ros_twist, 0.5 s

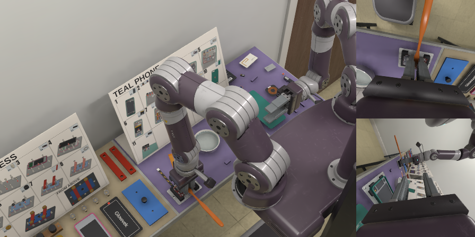R 272 -93 134, 0 100 -1, 1 1 100, 40. L 285 241 35, 1 1 -100, 0 100 1, 12. Base. Camera -296 679 1401, 48 -35 -81, -63 -77 -4

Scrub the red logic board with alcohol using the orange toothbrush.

right_twist: {linear: {x: 0.000, y: 0.000, z: 0.000}, angular: {x: 0.00, y: 0.00, z: 0.00}}
right_gripper: {position: 0.040}
left_twist: {linear: {x: 0.026, y: -0.013, z: 0.000}, angular: {x: 0.00, y: 0.00, z: 0.00}}
left_gripper: {position: 0.000}
cmd_vel: {linear: {x: 0.000, y: 0.000}, angular: {z: 0.000}}
